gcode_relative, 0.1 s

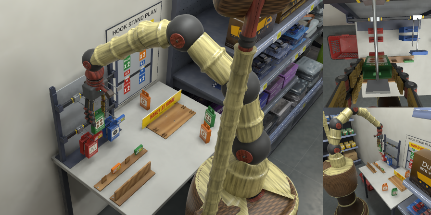R 579 296 314, 0 -1 -100, 32 -95 1, 57. Camera -554 788 1447, 61 -44 -66, -54 -84 6

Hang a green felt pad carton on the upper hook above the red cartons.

G91 G1 X6.7 Y2.2 Z-0.2 A0.0 B0.0 C0.0 S55.3
